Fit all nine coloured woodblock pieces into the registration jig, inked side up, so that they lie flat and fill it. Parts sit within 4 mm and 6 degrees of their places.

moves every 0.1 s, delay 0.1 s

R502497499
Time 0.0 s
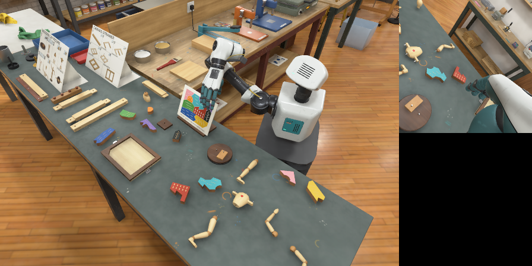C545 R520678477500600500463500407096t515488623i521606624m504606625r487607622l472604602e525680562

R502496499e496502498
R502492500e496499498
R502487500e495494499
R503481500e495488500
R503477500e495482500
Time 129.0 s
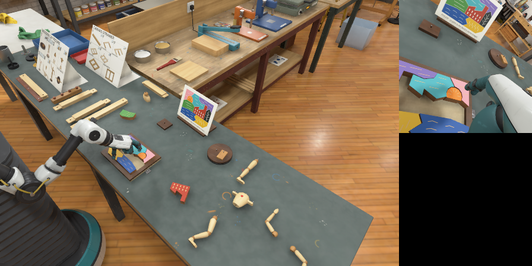C545 R418729442500600501591500541096t515488623i524606624m506606625r490540565l478539559e339713385

R509498508499530500500
R509499508500530499500
R509499507499529499500
R509499507499529500500
R509498507500529500500
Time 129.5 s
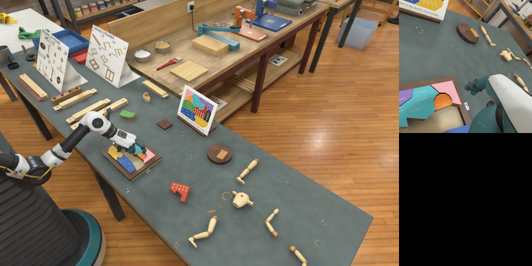C545 R422729445500600500600500497096t515488623i524606624m506606625r490540566l479539560e337710402

R509498507500529500500
R508498506500528500500
R508498506499526499500
R505498504499520499500
R503498503500513500500
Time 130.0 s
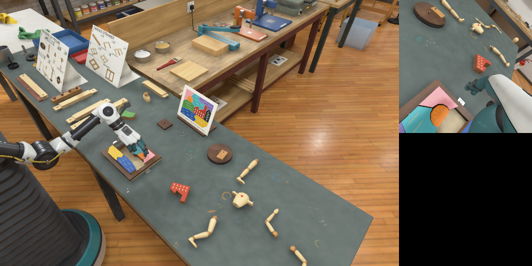C545 R428729449500600500585500447096t515488623i524606624m506606625r490540566l479539560e343702415

hold
hold
hold
hold
hold
B502502504
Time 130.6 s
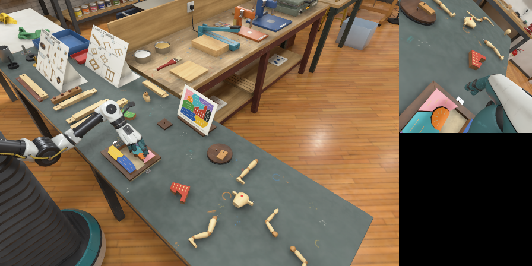C545 R429729449500600500581500441096t515488623i524606624m506606625r490540566l479539560e345699418

B507508516
B513516532
B518524548
B523530559
B525533564
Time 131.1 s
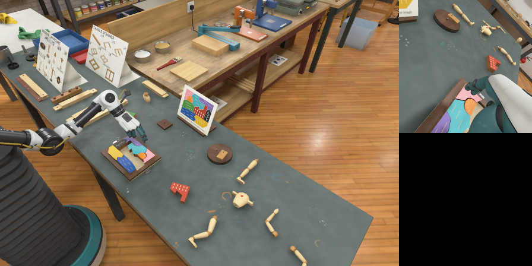C545 R421728476500600500587500450096t515488623i524606624m506606625r490540566l479539560e342699433

B526534566
B523531561
B520526552
B514518537
B508510521
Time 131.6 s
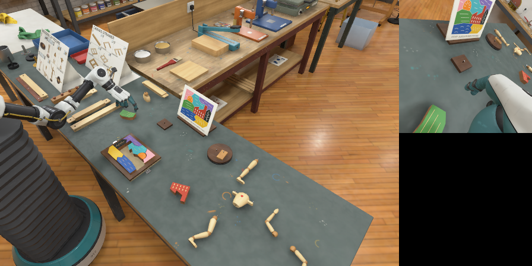C545 R398729528500600499596500470096t515488623i524606624m506606625r490540566l479539560e330699468

hold
hold
hold
hold
hold
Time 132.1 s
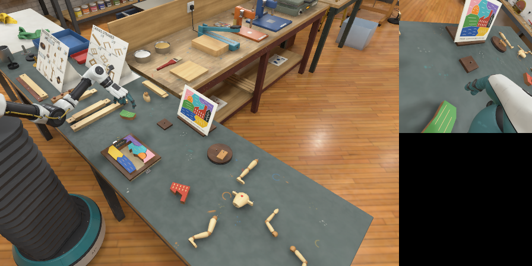C545 R396729532500600500596500472096t515488623i524606624m506606625r490540566l479539560e328699474

hold
hold
hold
hold
R500520500
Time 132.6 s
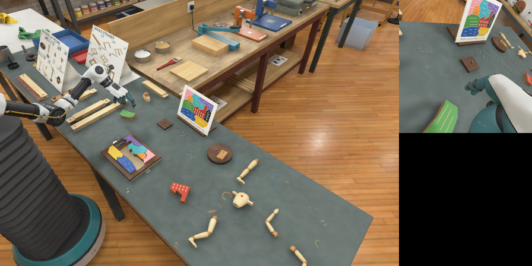C545 R396729532500600500596500473096t515488623i524606624m506606625r490540566l479539560e328699474

R501541501500500499500
R500546500
R499533500t500509501i500495501m500495500
R498520499
R498512499t500507501i500494501m500495500
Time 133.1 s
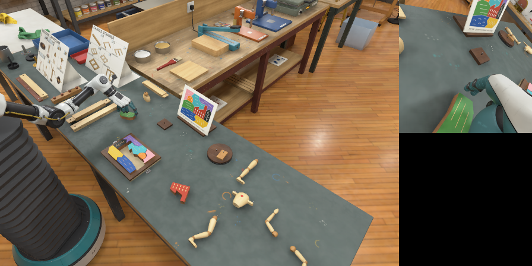C545 R396744533501600499596499472096t515490624i524604625m506605625r490540566l479539560e327700472

R499505499t500503500i500495500m500495500
Rt500499500i500495500m500495500
Ri500501500m500495500
Rm500495500
Rt500506501i500497500m500499500
Rt500514502i500492501m500496500r500500498l500500498
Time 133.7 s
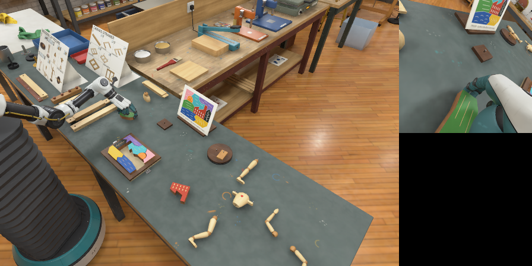C545 R396748533501600500596499472089t515494624i524599625m506597625r490540566l479539560e327701472

Rt500521502i499489501m500492500r500500497
Rt500522501i499490501m500490500r500500497l501500497
Rr500500497
R499494500t501520501r500500497l501501497
R499487500r500500497
R499474499r500500497l500500498
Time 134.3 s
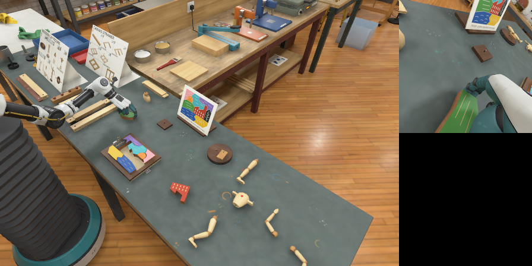C545 R396748533501600500596499472084t515498625i524597625m506597625r490540561l479539556e327701472

R498461498500498500500r500501497l500500498
R498456495500492500500
R498461491500485500500
R499474487500479500500r499501498l500501499
R499486484500474500500
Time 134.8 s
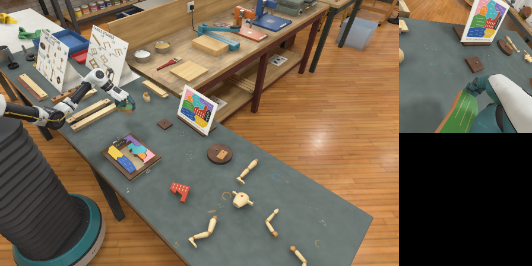C545 R396732531501600500598499482084t515498625i524597625m506597625r490541558l479540553e327702470

R499495483500472500500
R499498483500471500500i500489501r500501499l500501499
R499498484500471499500
R499498483500471500500
R499498483500471500500
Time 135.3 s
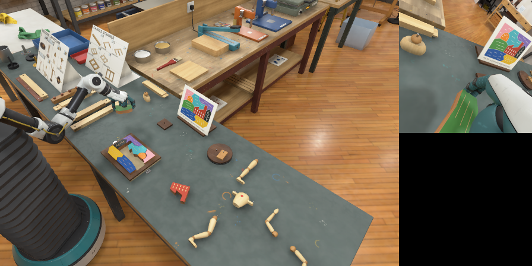C545 R396729523501600500596499529084t515498625i524596625m507597625r490542556l478542551e331710454

R499498483500471500500
R499498483500470500500
R499498483500470500500
R499498483500471500500
R498498484500471501500
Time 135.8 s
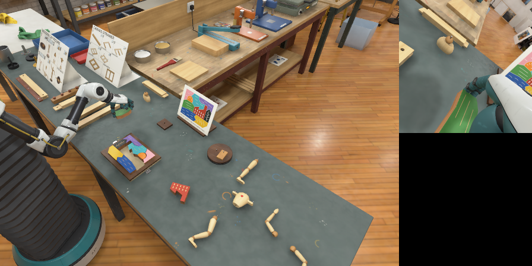C545 R397729515501600500569499572084t515498625i524596625m507597625r490542556l478542551e342710433

R498498484500471501500
R499498484500471501500
R499498483501471500500
R500498483501472501500
R500499484500472501500
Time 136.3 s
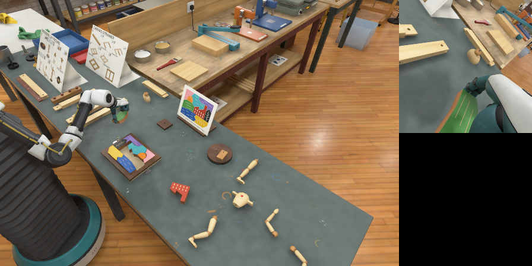C545 R396729507501600500526499597084t515498625i524596625m507597625r490542556l478542551e359698412

R500499484500471501500
R500498484500471500500
R501498484500471500500
R501498484500471500500
R500498484500471500500
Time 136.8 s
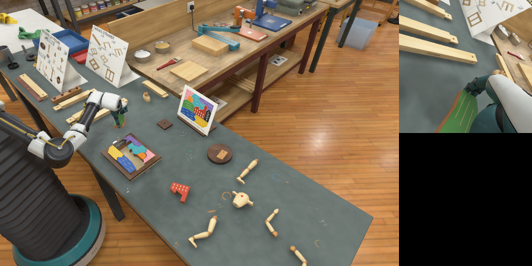C545 R396729499501600501476500597084t515498625i524596625m507597625r490542556l478542551e371682403

R499498484500471500500
R499498484500470500500
R499499484499471500500
R499499485499473500500
R499498487499478500500
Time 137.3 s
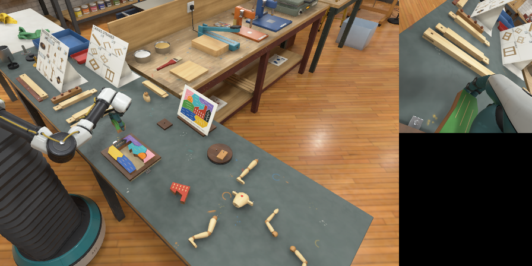C545 R396729491500600501432499574084t515498625i524596625m507597625r490542556l478542551e374679407

R499498491500484501500
R499498495500491500500
hold
R499498500499499500500
hold
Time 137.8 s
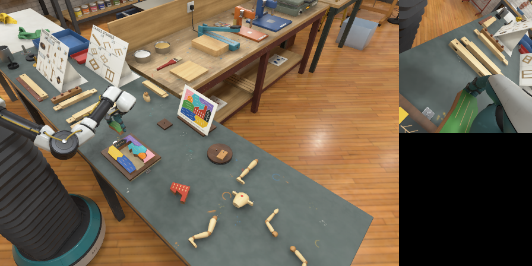C545 R396729487500600501416499555084t515498625i524596625m507597625r490542556l478542551e374681411

hold
hold
B499495496
B497487489
B495478481
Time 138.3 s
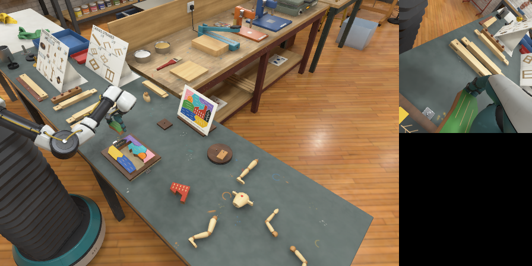C545 R397728486500600500417500555084t515498625i524596625m507597625r490542556l478542551e374681411

B493471475
B492467471
B491465470
B491465470
B492469473
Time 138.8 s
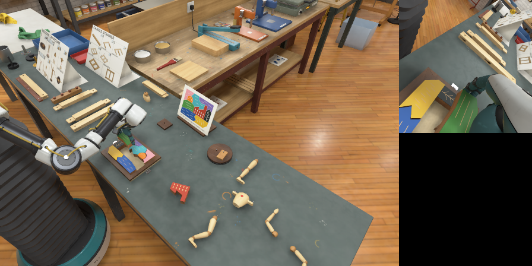C545 R414729463499600500422499563084t515498625i524596625m507597625r490542556l478542551e383681390

B494475478
B496482485
Rt502519501i498489501r500501500 B498491492
R498498502
hold
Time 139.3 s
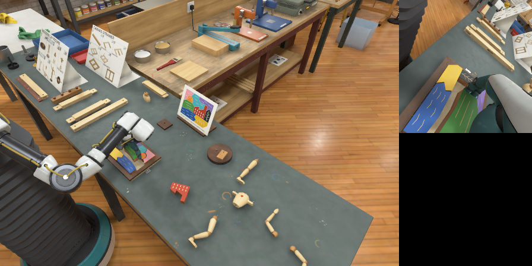C545 R425729444499600501427499568084t515498625i524596625m507597625r490542556l478542551e389681374

hold
hold
hold
Rt499519501i500489501
hold
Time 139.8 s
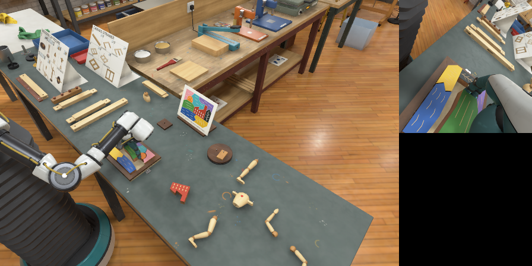C545 R424729445500600500427499568084t516497625i523596625m506596625r490543556l478542551e389681374

hold
R498505500
R498512500
R498517500
R499516500
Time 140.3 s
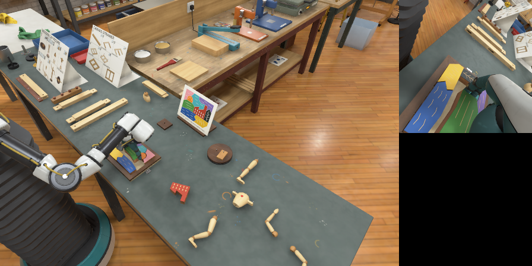C545 R424731444499600500427499568084t515497624i524596625m506596625r490543556l478542551e388683375

R499514500
R499511500
R499506500500500499500
hold
R499498500
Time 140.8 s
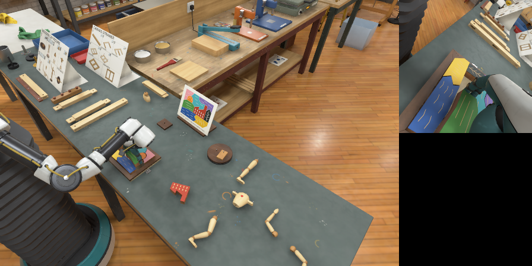C545 R424738444500600501427499568084t515497624i524596625m506596625r490543556l478542551e386687377

hold
hold
R500500499
R501502498501501499500
R501503499502501499500
R500503499
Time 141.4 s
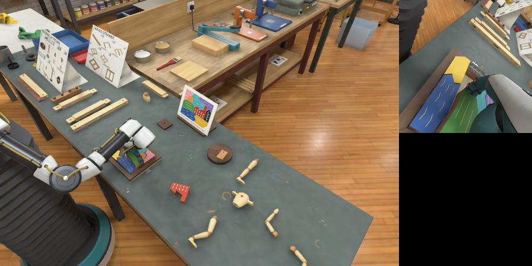C545 R425739444501600501427500569084t515497624i524596625m506596625r490543556l478542551e386687377

R499503500
R498503500
R498502501
R499500500
hold
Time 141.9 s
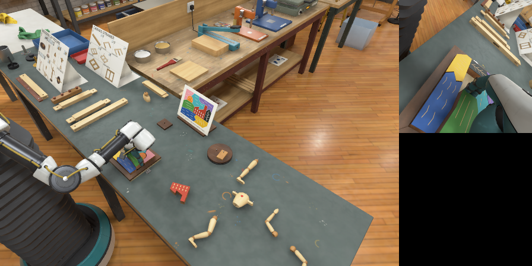C545 R425741444501600502427499569084t515497624i524596625m506596625r490543556l478542551e385687376

R499498500
hold
R498499501
R497501502500499499500
R496503502
R497505501
R499505500
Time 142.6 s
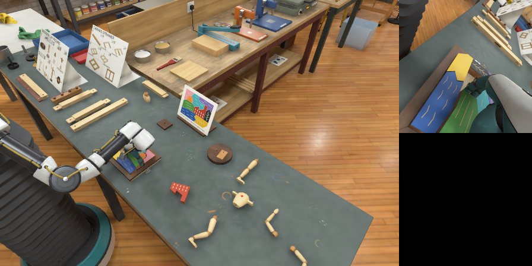C545 R424743444502600502427500568084t515497624i524596625m506596625r490543556l478542551e385688377

R500506500
R501505500
R501502500500501500500
R500499500
hold
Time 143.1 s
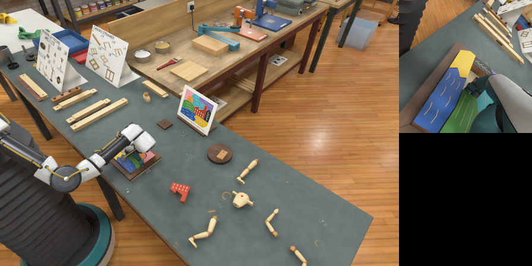C545 R425745444501600502427499569084t515497624i524596625m507596625r490543556l478542551e384690378

hold
R500499499t500509501i500494501m500495500
R500500500t501500500i500500501m500499500
Rt500498500i500502500m500502500
Rt500496500i500503500m500503500
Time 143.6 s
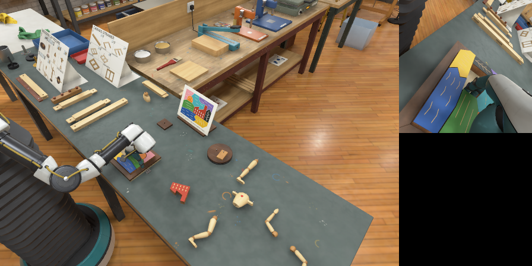C545 R425746444501600502427499569086t515497624i524598625m507598625r490543556l478542551e384690378

Rt500495499i499503500m500506500r500499502l500499501
R499498500t500494499i499504500r500500504l500499503
R498491500t500495499r500499504l500499503
R498481501i500501500m499500500r500497504l501499506
R497467505500501500500t500501500r500498504
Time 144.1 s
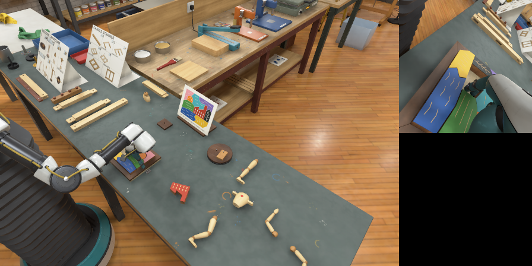C545 R425745444501600502427500569096t515489623i523604625m507604625r490542560l478541554e384689378

R496458512500504500500r500498503l501499504
R493462528500509500500r500500502
R490473544500516500500r500500502
R490486552500523501500l500500501
R494494551500527500500r500500502
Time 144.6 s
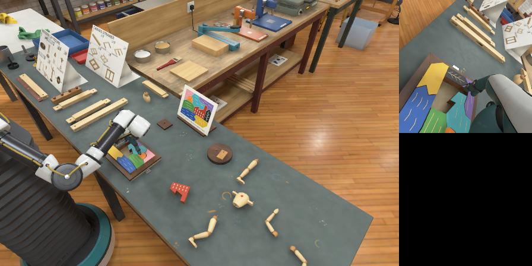C545 R423729456502600502439500579096t515490623i523603625m506603625r490540565l479539559e387687379

R499498540500529500500
R503499528500530500500
R508499516501531500500
R511499508501531499500
R514499499500530499500
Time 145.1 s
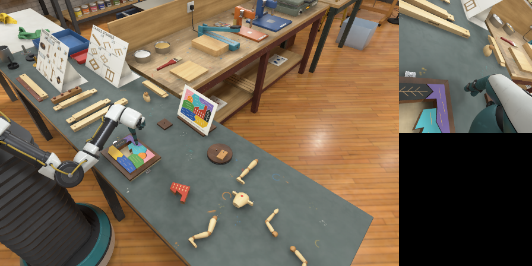C545 R424728472501600501485499599096t515490623i523603625m506603625r490540566l479539560e380697389

R516499493500530500500
R519498487500530500500
R521498483500530500500
R522499479500529500500
R524498475500530500500
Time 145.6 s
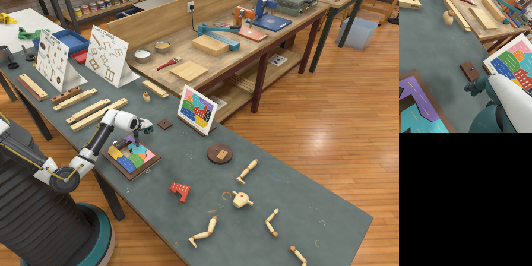C545 R432728468501600500531500595096t515490623i523603625m506603625r490540566l479539560e378698384

R525498471500530500500
R527498467500530500500
R528499464500530500500
R529499462500530500500
R530499460500530500500
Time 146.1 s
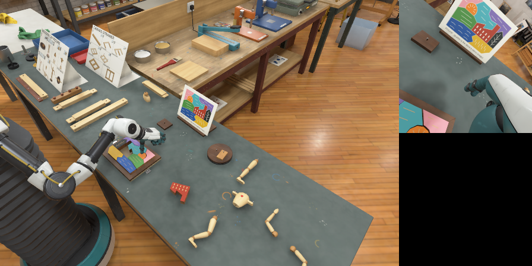C545 R447728451500600500577500564096t515490623i523603625m506603625r490540566l479539560e379692373

R531499457499530500500
R532498454499530500500
R532498453500530499500
R533498450500530499500
R534499449500530500500
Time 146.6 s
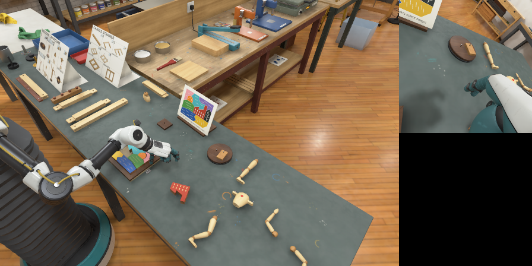C545 R464729429500600500599500517096t515490623i523603625m506603625r490540566l479539560e384683365

R533501449500529500500
R530504452500526500500
R523507463500520500500
R514508476499513500500
R505506490499506500500
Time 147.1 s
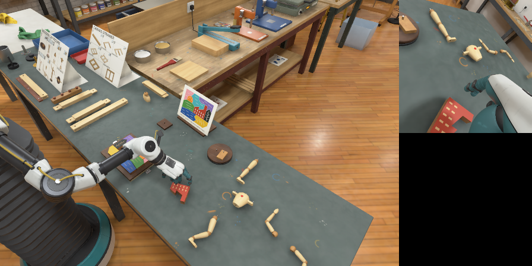C545 R479731406499600501597501475096t515490623i523603625m506603625r490540566l479539560e387679365

R501501497499502499500
hold
hold
R498499501
R499507501
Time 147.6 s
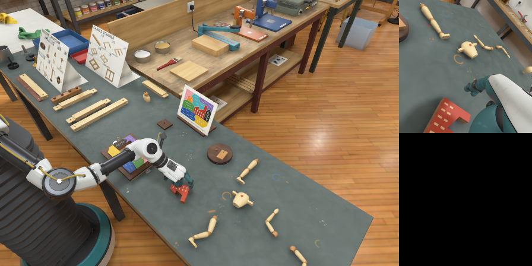C545 R480732405500600500596500471096t515490623i523603625m506603625r490540566l479539560e386681367

R499522502
R499532502
R499531502500500499500
R499524501t500508501i500496500m501495500
R499517500
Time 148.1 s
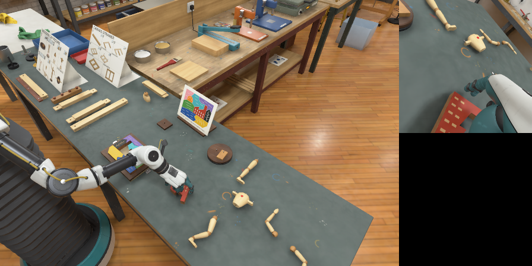C545 R480744405500600500596500472096t515491624i523603625m506603625r490540566l479539560e384688374

R499509500t500507501i500496500m500495500
Rt500505500i500495500m500495500
R498499500t500504500i500495500m500495500
Rt500504500i500495500m500495500
Ri500499500m500498500
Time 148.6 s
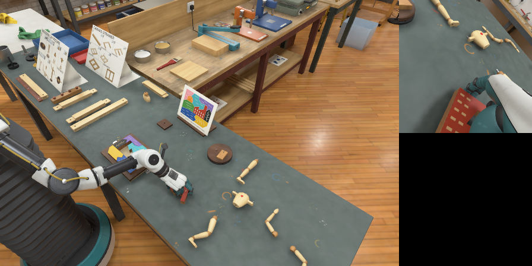C545 R480748405501600500596499472081t515500624i523595625m506595625r490540566l479539560e382691376

Rt500511501i500496501m500496500r500501498l500500498
Rt501519501i500493501m500492500r500500497
Rt501521500i500491501m500491500r500500497l501500497
Ri500490501m500490500r500500497
R499497500r500500497l501501497
R499490500m499489500r500500497
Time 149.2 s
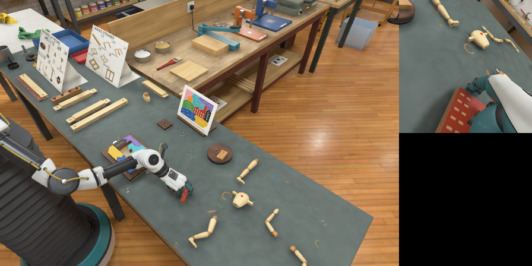C545 R480748405501600500596499472078t515502625i524595625m507595625r490540563l479539557e382691376

R498479501r500500497l500500498
R496464504500498500500r500500497l500500498
R493454510500494500500
R484457523500487500500i499490501r500501498l500501498
R474467537500480500500
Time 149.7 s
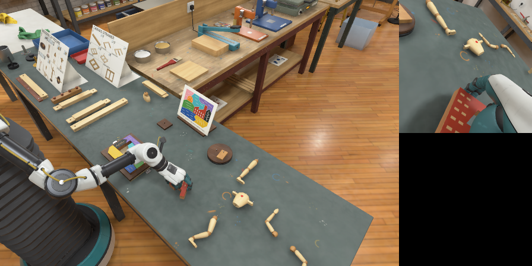C545 R479737407501600500597499475078t515502625i524595626m506595625r490540558l479540553e385685369

R467481548500474501500
R464491552500471501500r499501499l500501499
R463498553500470501500
R464499552501469500500
R464499550501469500500t500520500m500490500r500502499
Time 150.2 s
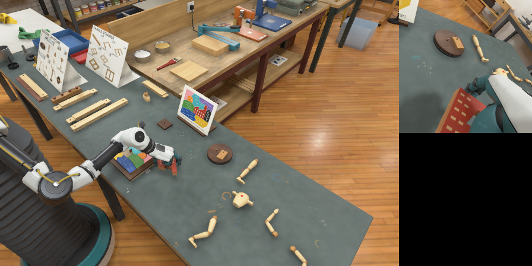C545 R464728428501600499599499517078t515502625i523595626m506595625r490541557l478542551e384682364

R465498548501469500500
R466498546500470500500
R466498544500469500500
R467498541500470500500
R467498539500470500500
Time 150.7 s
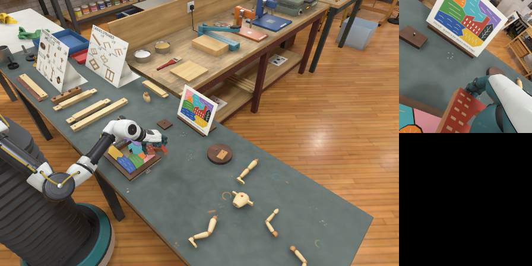C545 R447728452501600500577499564078t515502625i523595626m506595625r490543556l478542551e379692372

R468498537501470500500
R468498534501469501500
R470498530500469501500
R471498527500470500500
R472499523500469500500
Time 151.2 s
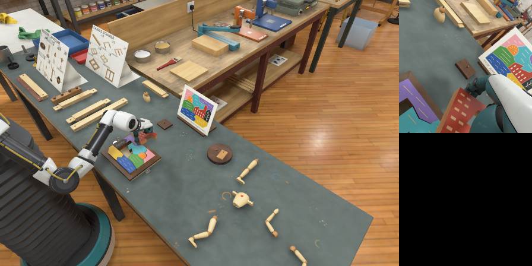C545 R432728469500600501534499594078t515502625i523595626m506595625r490543556l478542551e377699385

R473498518500470500500
R474498513500469500500
R475498508500469500500
R478498501500469500500
R480498493500470500500
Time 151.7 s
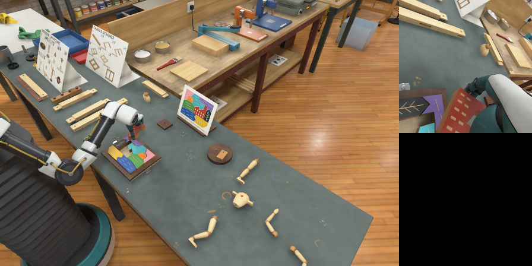C545 R419728477500600500482500598078t515502625i523595626m506595625r490543556l478542551e376701395

R482498483500470500500
R485500474500470500500
R490507465500473501500
R494514462500478501500
R497518470500486500500
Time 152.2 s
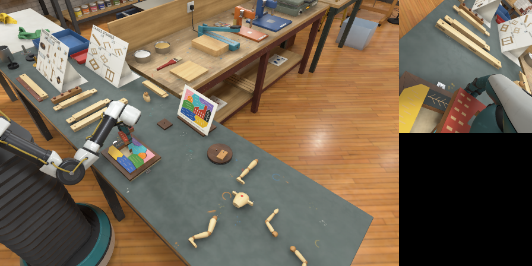C545 R411729469500600501437499577078t515502625i523595626m506595625r490543556l478542551e380697392

R498516483500493500500
R499514494
R499511499
R499507501499500500500
R499502500
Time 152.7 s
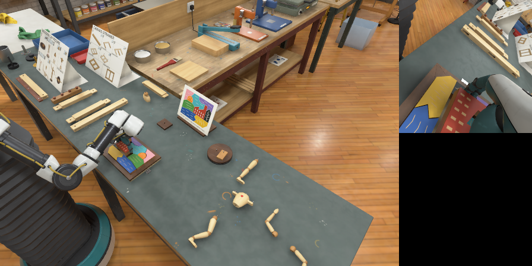C545 R411738460500600501427499568078t515502625i523595626m506595625r490543556l478542551e379697386

hold
hold
R498500500501500499500
R497502500502499498500
R497503499502499498500
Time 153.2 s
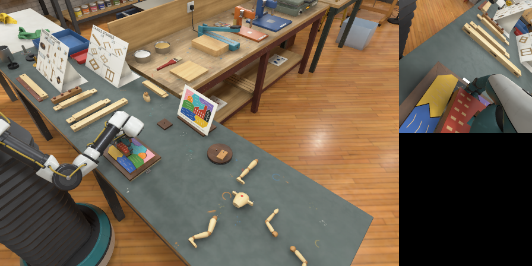C545 R410739460500600501427499568078t515502625i523595626m506595625r490543556l478542551e379697387

R498502500
R499503500
R499504500
R499504500
R499503500
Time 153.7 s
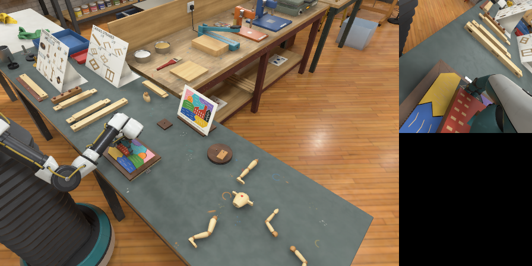C545 R410741460501600503426499567078t515502625i523595626m506595625r490543556l478542551e378698386

hold
Rt499519500m501490499
hold
hold
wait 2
R499499500
